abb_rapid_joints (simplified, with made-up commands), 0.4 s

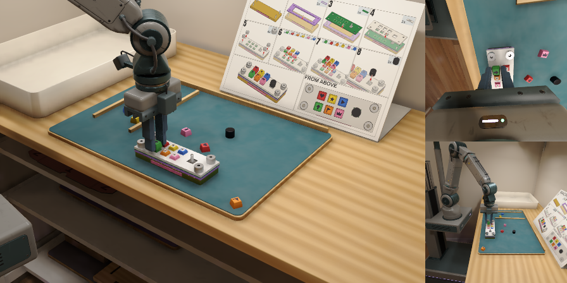R joints 8 13 -23 118 6 50 46, 419 -191 836, -1 0 -100, 99 17 -1, 21. Torso joints 345. Camera -167 -991 1428, 58 63 -52, 73 -68 0
MoveAbsJ [7.5,13.3,-23.0,118.2,6.5,50.3,46.0], v10, fine, tool0;
g_MoveTo 21.2;
Set_torso [344.8];

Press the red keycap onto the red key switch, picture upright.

MoveAbsJ [8.3,12.9,-21.9,112.2,5.4,56.4,38.8], v100, fine, tool0;
